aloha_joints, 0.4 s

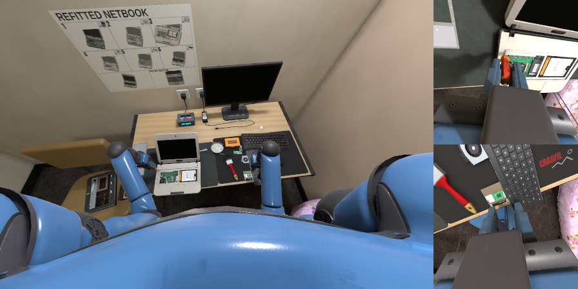R joints 6 -11 121 0 -111 5, 357 -243 859, 0 0 -100, -18 -98 0, 30. L joints 27 3 106 14 -111 -23, 418 329 857, 5 -23 -97, -2 -97 23, 20. Torso joints 705. Base. Head -5 60. Camera 96 -6 1614, 49 -4 -87, -8 -100 0
[0.465, 0.046, 1.846, 0.246, -1.944, -0.399, 0.21, 0.101, -0.189, 2.117, 0.002, -1.930, 0.085, 0.31, 0.705, 0.000, 0.000, 0.000, -0.081, 1.051]

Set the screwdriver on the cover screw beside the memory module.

[0.439, 0.041, 1.851, 0.211, -1.939, -0.384, 0.00, 0.100, -0.187, 2.116, 0.002, -1.932, 0.086, 0.31, 0.705, 0.000, 0.000, 0.000, -0.081, 1.051]
